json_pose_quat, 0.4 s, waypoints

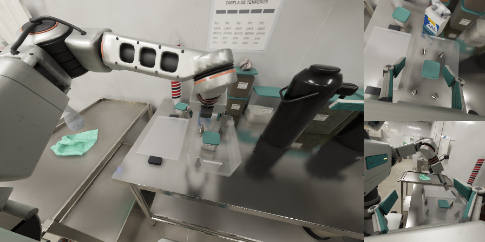R 385 -272 316, 7 100 -7, 94 -4 34, 144. L 561 7 197, 58 0 -81, 0 -100 0, 101. Camera 150 17 486, 77 16 -62, 20 -98 0
{"right": {"position": [0.385, -0.272, 0.316], "rotation": [0.372, -0.437, -0.585, -0.573], "gripper": 0.144}, "left": {"position": [0.561, 0.007, 0.197], "rotation": [0.002, 0.952, 0.003, 0.306], "gripper": 0.101}}

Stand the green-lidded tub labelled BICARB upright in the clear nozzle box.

{"right": {"rotation": [0.372, -0.438, -0.585, -0.572]}, "left": {"position": [0.556, 0.021, 0.223], "rotation": [-0.001, 0.953, 0.003, 0.304]}}
